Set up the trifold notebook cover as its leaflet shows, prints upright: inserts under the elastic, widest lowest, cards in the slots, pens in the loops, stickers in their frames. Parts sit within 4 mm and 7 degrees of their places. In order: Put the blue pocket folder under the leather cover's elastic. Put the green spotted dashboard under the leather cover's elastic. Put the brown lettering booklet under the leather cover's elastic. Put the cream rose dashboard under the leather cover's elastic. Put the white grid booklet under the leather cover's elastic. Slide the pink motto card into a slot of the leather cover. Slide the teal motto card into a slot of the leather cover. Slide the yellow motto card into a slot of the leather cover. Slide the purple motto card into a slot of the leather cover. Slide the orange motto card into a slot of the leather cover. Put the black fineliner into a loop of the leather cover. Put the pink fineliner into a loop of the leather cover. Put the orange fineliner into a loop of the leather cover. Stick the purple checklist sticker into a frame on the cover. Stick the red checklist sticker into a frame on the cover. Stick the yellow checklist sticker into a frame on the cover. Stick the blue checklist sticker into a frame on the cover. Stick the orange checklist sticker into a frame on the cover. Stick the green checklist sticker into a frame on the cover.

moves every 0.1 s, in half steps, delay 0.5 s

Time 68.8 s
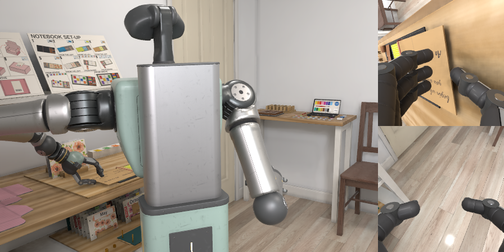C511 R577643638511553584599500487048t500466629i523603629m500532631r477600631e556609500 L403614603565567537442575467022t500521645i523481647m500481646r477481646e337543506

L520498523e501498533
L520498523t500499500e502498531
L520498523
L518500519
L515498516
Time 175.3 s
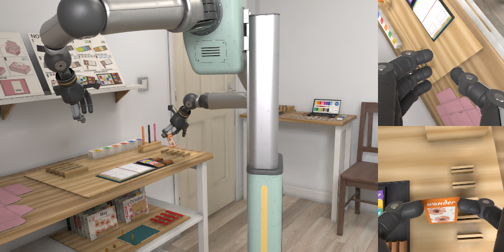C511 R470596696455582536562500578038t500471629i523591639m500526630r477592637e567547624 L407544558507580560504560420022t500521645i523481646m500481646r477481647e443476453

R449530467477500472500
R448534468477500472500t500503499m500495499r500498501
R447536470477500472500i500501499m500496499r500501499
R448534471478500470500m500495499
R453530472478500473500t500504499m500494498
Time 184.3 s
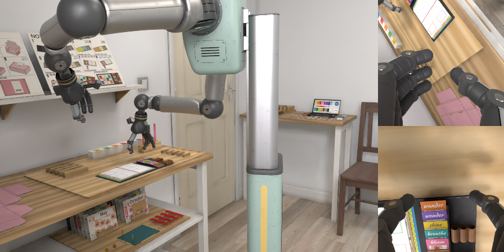C511 R435607683485598512562500579099t500442648i523584642m500559649r477581643e524553639 L407544558507580560504560420022t500521645i523481646m500481646r477481647e443476453

R514488515511500512500t500507500i500491501m500491500r500492500
R520484523516500519500t500509500i500490500m500490500r500490500
R526480525517500523500t500510500i500489500m500489500r500490500
R528478529519500527500t500508500i500489500m500489500r500489500
R528476532520500528500t500507500i500489500m500489500r500489500
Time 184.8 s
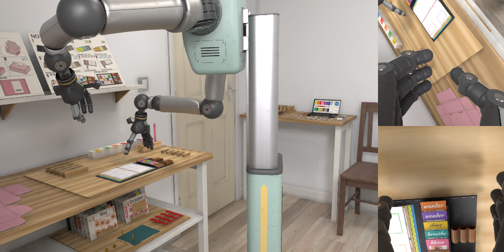C511 R435607683483598512562501579125t500427645i523573646m500570647r477573647e526553639 L407544558507580560504560420022t500521645i523481646m500481646r477481647e443476453

R528478532522500530500t500506500i500489500m500489500r500489500
R526480531522500530500t500506500i500489500m500488500r500489500
R525482532522500530500t500507499i500489500m500488500r500489500e575448563
R524484534522500530500t500508499i500488500m500488500r500489500e558456543
R524486537525500529500t500509499i500488500m500489500r500489500e545468521
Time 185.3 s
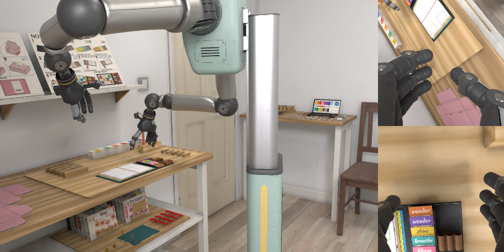C511 R441602690465590527562500579097t500439646i523557647m500554647r477557647e549550651 L407544558507580560504560420022t500521645i523481646m500481646r477481647e443476453

R523488538523502528500t500510500i500488500m500489500r500488500e533484502
R520490541523502528500t500511500i500488500m500488500r500488500e525492493
R517494541525500529500t500511500i500488500m500489500r500488500e516498487
R514498542523500528500t500510500i500489500m500495500r500489500
R513500546522502530500t500511500i500495500m500496500r500494500
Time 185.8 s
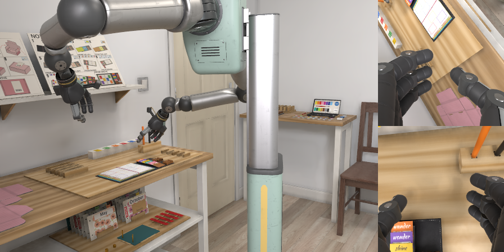C511 R446597699443570543561501579071t500448645i523540647m500537647r477541647e569538664 L407544558507580560504560420022t500521645i523481646m500481646r477481647e443476453

R512500545522502530500t500511500i500496500r500496500
R510502543523500528500t500512500
R509502545525500529500t500501500m500498500r500498500
R509502545522500530500t500504499i500497499m500497499r500497499
R507502535517500523500t500503500i500500499m500499500r500499500
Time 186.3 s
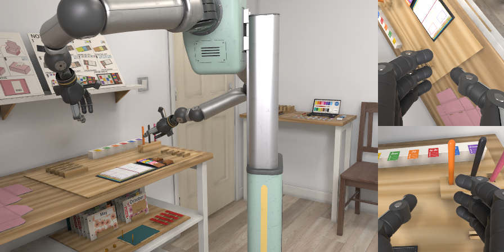C511 R450595711428542556561500579044t500462645i523524647m500524647r477524647e573537662 L407544558507580560504560420022t500521645i523481646m500481646r477481647e443476453

R506500524513500516500t500505500
R504500514509500511500t500505500i500501500m500501500
R505500510505500507500t500502500i500499501m500499500r500499500
R502498504t500504498i500497500m500498499r500497499
Rt500502500i500500501m500501500r500501500
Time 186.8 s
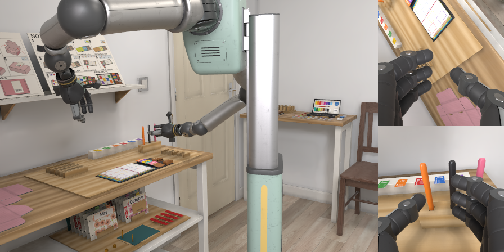C511 R453595724421509561561501579031t500471645i523520646m500520646r477520647e565543658 L407544558506580560504560420022t500521645i523481646m500481646r477481647e443476453

Rt500501500i500501500m500501500r500501500
hold
R499500502i500499500m500499500r500499500
R483500517t500501500m500499500
R467500532t500504499i500497499m500498499r500497499
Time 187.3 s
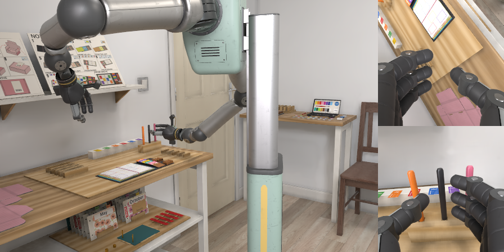C511 R453595727421500561561501579025t500477644i523519646m500520646r477519646e562544657 L407544558507580560504560420022t500521645i523481646m500481646r477481647e443476453

R465500531t500502500i500499500m500499500r500499500
R475500520t500502500i500498500m500499500r500499500
R488498511t500500501i500501501m500500501r500500501
Rt500501500i500499500r500499500
Rt500500501i500501500r500501500
Rt500501500i500498500m500498500r500498500
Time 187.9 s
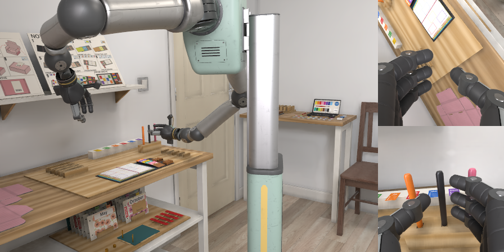C511 R448595731421500561561501579023t500479644i523519646m500519646r477519646e556545659 L407544558506580560504560420022t500521645i523481646m500481646r477481647e443476453

Rt500505500i500495500m500495500r500495500
Rm500495500
Rt500505500i500494500m500495500r500495500
Rt500505500i500494500m500494500r500495500
R503498500502500501500t500505500i500494500m500494500r500495500
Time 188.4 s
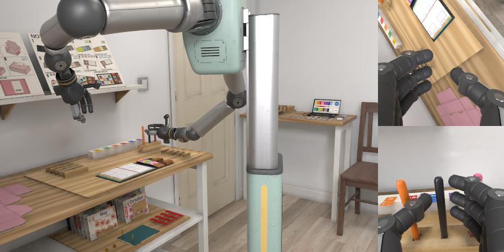C511 R446595733421500561561501579022t500480645i523518647m500519647r477519647e554546660 L407544558506580560504560420022t500521645i523481646m500481646r477481647e443476453

Rt500502500i500494500m500494500r500495500
R501498498i500498499m500499499r500499499
Rt500505498i500498499m500498499r500498499
Rt500509496i500497498m500498498r500497498
Rt500511495i500496498m500496498r500496498
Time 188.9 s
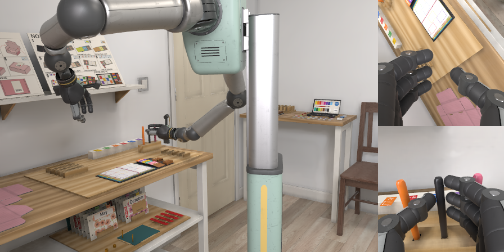C511 R445595733421500561561501579009t500485645i523511647m500512647r477512647e554546660 L407544558507580560504560420022t500521645i523481646m500481646r477481647e443476453

Rt500510496
Ri500495498
Rr500495499
hold
R502496501
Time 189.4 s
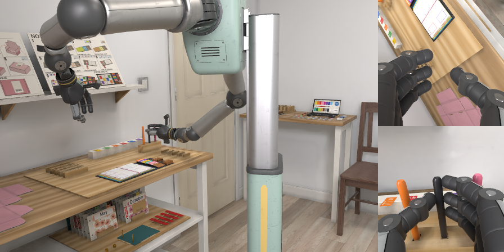C511 R445595733421500561561500579007t500486645i523510647m500510647r477511647e554546659 L407544558507580560504560420022t500521645i523481646m500481646r477481647e443476453

R501482498e508492512
R501466498
R504452498498500499500
R505444497
R510448485495500493500
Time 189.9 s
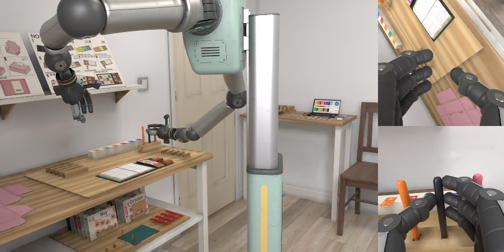C511 R445595733421500561561500579007t500486645i523510647m500510646r477511647e554546660 L407544558507580560504560420022t500521645i523481646m500481646r477481647e443476453

R514458472491500487500
R512470465486500483500
R506486460483500477500
R498500459480500475500e521480518
R493508459478500473500
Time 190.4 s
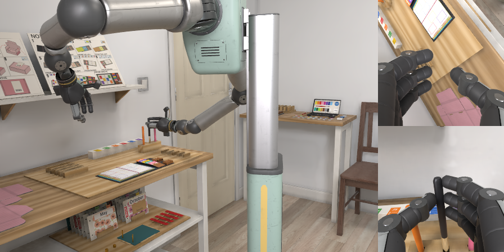C511 R446583732421503561561500579007t500486645i523510647m500510646r477511647e563541663 L407544558507580560504560420022t500521645i523481646m500481646r477481647e443476453

R486514461477500472500
R482516463477500472500
R480518465477500472500
R479520466478500470500
R479522469478500470500
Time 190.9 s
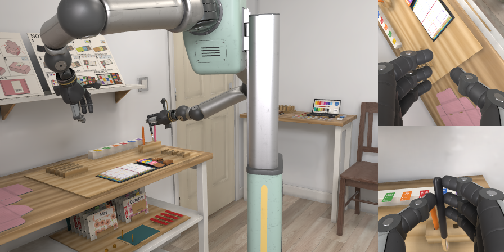C511 R447581721425531559562500579007t500486645i523510647m500510646r477511647e572535667 L407544558507580560504560420022t500521645i523481646m500481646r477481647e443476453

R479524469477500472500e454512513
R481526470477500472500
R481528473477500472500
R481532476475500471500
R481534476477498472500
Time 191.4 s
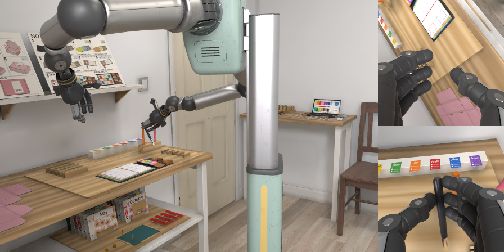C511 R441587711438561550562499578007t500486645i523510647m500510646r477511647e566536671 L407544558507580560504560420022t500521645i523481646m500481646r477481647e443476453

R481536476477498472500
R483538477478500470500e390530455
R483540477478500470500e387518463
R481542479477500472500e389506470
R481544479475500471500
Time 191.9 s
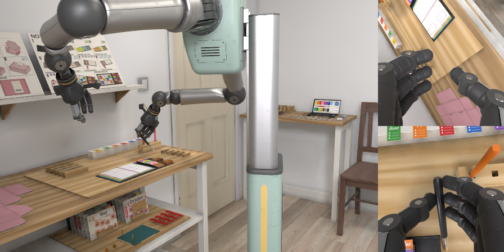C511 R436597704458584534562500578007t500486645i523510647m500510646r477511647e548545665 L407544558506580560504560420022t500521645i523481646m500481646r477481647e443476453

R483540480477498472500
R486532483483498477500
R492522488487500484500
R498514493492502491500
R498508496495500493500
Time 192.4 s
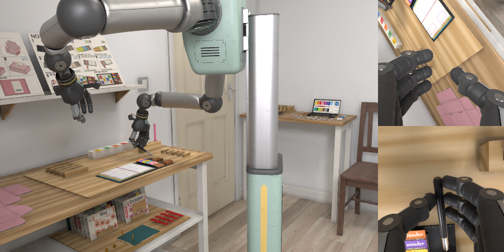C511 R431609698483598514563500578007t500486645i523510647m500510646r477511647e519549655 L407544558506580560504560420022t500521645i523481646m500481646r477481647e443476453

hold
hold
hold
R507502498500502500500
R513508498500504500500
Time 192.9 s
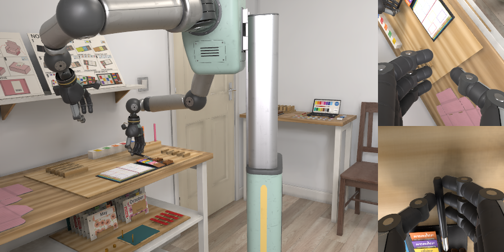C511 R429615695497600503562500578007t500486645i523510647m500510646r477511647e506546655 L407544558506580560504560420022t500521645i523481646m500481646r477481647e444476453

R514510496500504500500
R513508498498504499500
R512504495
R512502492
R513500491
R513498491
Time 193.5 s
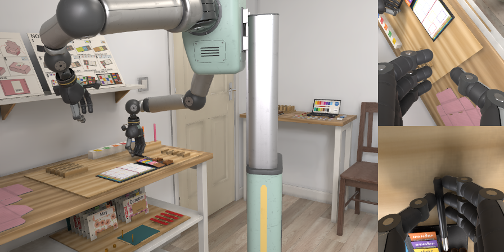C511 R430616694498600503563499577007t500486645i523510647m500510646r477511647e508546655 L407544558507580560504560420022t500521645i523481646m500481646r477481647e444476453

R515498489
R519500487m500497499r500494497
R519498487
R519498487
hold
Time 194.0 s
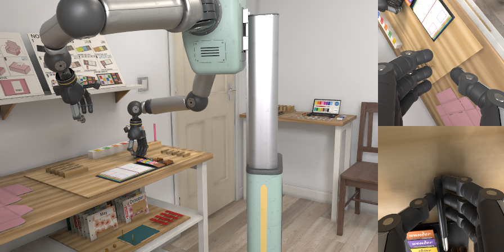C511 R433617693498600502565499576007t500486645i523510647m500510646r477511647e510547653 L407544558507580560504560420022t500521645i523481646m500481646r477481647e443476453

hold
hold
Rt500505498i500498499m500498500r500498499
R503498500t500499500i500499500m500499500r500499500
Ri500501500m500501500r500501500
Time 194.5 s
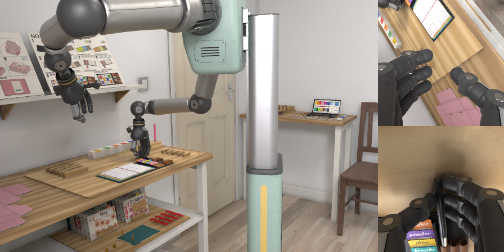C511 R437617689498600502564500576007t500486645i523510647m500510646r477510646e513549649 L407544558507580560504560420022t500521645i523481646m500481646r477481647e444476453

hold
Rt500499500i500501500m500502500r500501500
Ri500502500r500502500
Rt500496500i500504500m500504500r500505500
Ri500504500m500504500
Rt500498500i500505500m500504500
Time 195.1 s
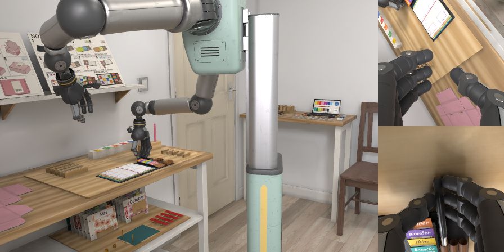C511 R437617689498600502565499576009t500484645i523511647m500511647r477511647e513549649 L407544558507580560504560420022t500521645i523481646m500481646r477481647e443476453

hold
hold
hold
R497494503
R491484508
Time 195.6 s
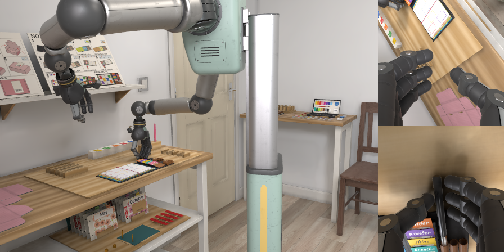C511 R437617689499600502564499576016t500481645i523515647m500515647r477515647e513549649 L407544558507580560504560420022t500521645i523481646m500481646r477481647e443476453

R481480513
R471482515
R462488517500498503500e468480533
R453492518502496504500
R453498518
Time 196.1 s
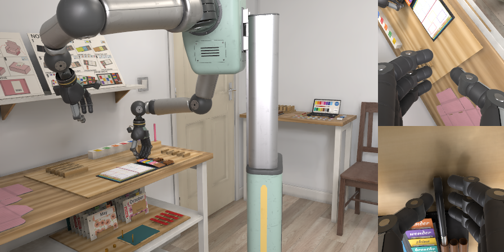C511 R436616690498600502565500576018t500481645i523517647m500517647r477516647e512549649 L407544558507580560504560420022t500521645i523481646m500481646r477481647e443476453

R458504514502498501500
R472508508
R487512502
R499512502
hold
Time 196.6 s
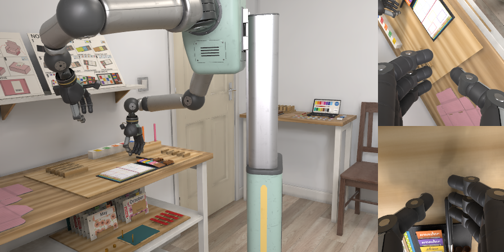C511 R425614694497600503563500578018t500481645i523517647m500517647r477516647e503544656 L407544558506580560504560420022t500521645i523481646m500481646r477481647e443476453

hold
hold
R508500497
R515500495
R519500490
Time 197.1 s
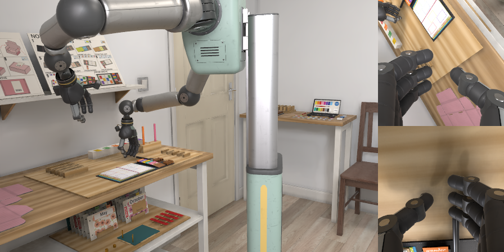C511 R421617696497600503563500578018t500481645i523517647m500517647r477516647e500541660 L407544558507580560504560420022t500521645i523481646m500481646r477481647e444476453

R518498489
R520498486
R524498481
R529498475
R534500473
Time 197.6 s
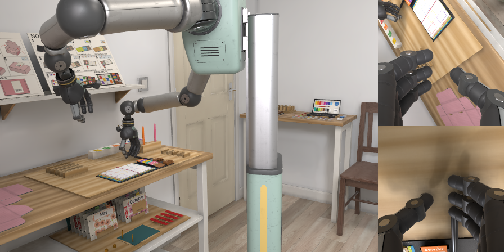C511 R423617695497600503563500578018t500481645i523517647m500517647r477516647e503543658 L407544558507580560504560420022t500521645i523481646m500481646r477481647e444476453

R536500473
R536498473
R526498483
R513500491
R511500494e502500501
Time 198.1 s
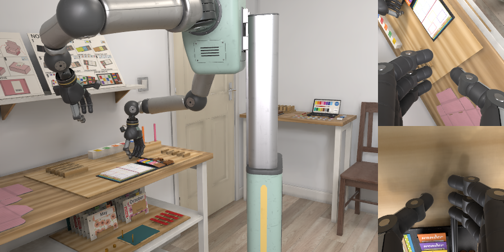C511 R430617689496600503563500578018t500481645i523517647m500517647r477516647e509547652 L407544558507580560504560420022t500521645i523481646m500481646r477481647e444476453

R509498492
hold
hold
hold
R504500498
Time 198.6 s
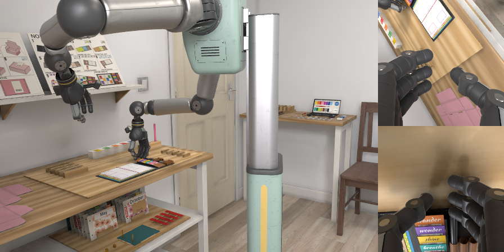C511 R435617685497600503563500578018t500481645i523517647m500517647r477516647e514550647 L407544558507580560504560420022t500521645i523481646m500481646r477481647e443476453

hold
R504498498
hold
hold
hold
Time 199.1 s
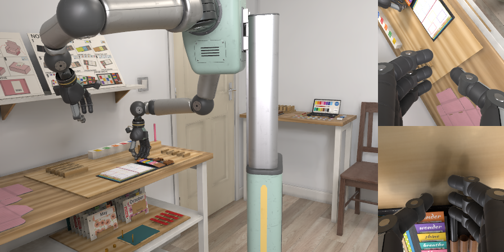C511 R436617684497600503563500578018t500481645i523517647m500517647r477516647e515550647 L407544558507580560504560420022t500521645i523481646m500481646r477481647e443476453

R500486506503500505500t500497500i500503500m500503500r500504500
R500474513506500511500t500496500i500504500m500504500r500506500
R507468519511500515500r500504500
R516468524516500519500
R523468531519500524500
R530466536522500527500e603496537
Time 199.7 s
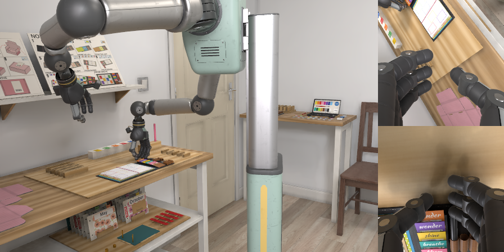C511 R436617684496600503563500578018t500481645i523517647m500517647r477516647e516550646 L407544558507580560504560420022t500521645i523481646m500481646r477481647e443476453

R534468537523500528500
R535474536522500530500
R537476537523500531500
R537478537523500531500
R535478536523498531500
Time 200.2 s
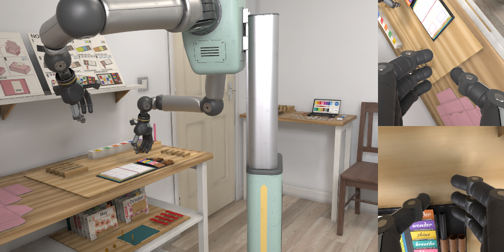C511 R439608691479596517563500578026t500477645i523521647m500521647r477521647e534551651 L407544558507580560504560420022t500521645i523481646m500481646r477481647e443476453

R534480540523500531500
R530482542523502531500
R530484545526502531500
R527486545526500531500
R526490546523500531500
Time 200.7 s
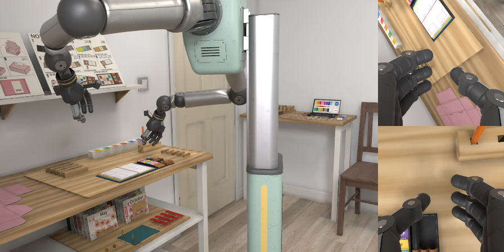C511 R448601701454581536562500578026t500477645i523521647m500521647r477521647e565538668 L407544558507580560504560420022t500521645i523481646m500481646r477481647e443476453

R523492549523502531500
R519494548525502529500
R518496550526500531500
R515496550523500531500e479520487
R512498550523500531500e468524488
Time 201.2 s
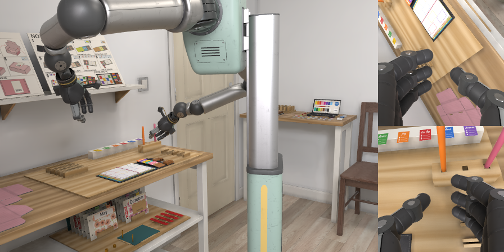C511 R455596713434556551562500579026t500477645i523521647m500521647r477521647e576532667 L407544558507580560504560420022t500521645i523481646m500481646r477481647e443476453

R512500547523500528500e458530485
R511500539519500524500e459528486
R509498526514500517500e465522491
R505498515509500511500
R503498508505500507500
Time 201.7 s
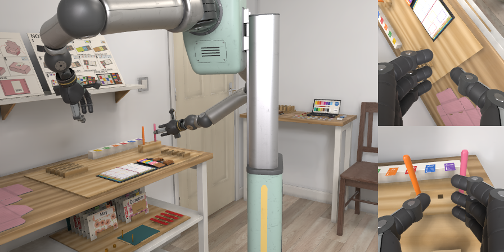C511 R459595727423523560562500579026t500477645i523521647m500521647r477521647e573536663 L407544558507580560504560420022t500521645i523481646m500481646r477481647e443476453

R503498505
R503498503502502501500
hold
R501498498500500500500
R499498502t500502500i500498500m500498500r500498500
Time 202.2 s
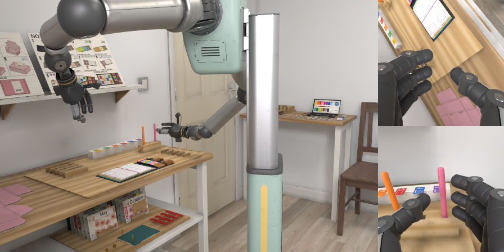C511 R461595735421501561561500579026t500477645i523521647m500521647r477521647e565541660 L407544558507580560504560420022t500521645i523481646m500481646r477481647e443476453

R485500511t500504498i500497499m500498499
R472502520t500502500i500498500m500499500r500499500
R468500522t500501500r500499500
R473500519
R481500516
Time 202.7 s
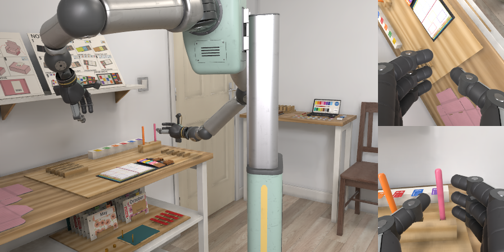C511 R461594735421500562562500579026t500477645i523521647m500521647r477521647e565542660 L407544558507580560504560420022t500521645i523481646m500481646r477481647e443476453

R487498512
R492498506
hold
hold
Rt500502500i500497500m500498500r500498500
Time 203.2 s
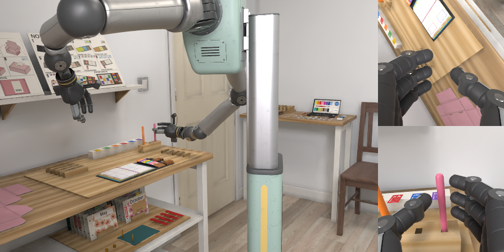C511 R454595741421500562562500579023t500479645i523519647m500520647r477519647e557543663 L407544558507580560504560420022t500521645i523481646m500481646r477481647e443476453

Rt500505500i500494500m500495500r500495500
R503498500t500505500m500495500
Rt500505500i500494500m500494500r500495500
Rt500505500i500494500m500494500r500495500
Rt500505500i500494500m500494500r500495500
Rt500505500i500494500m500494500r500495500
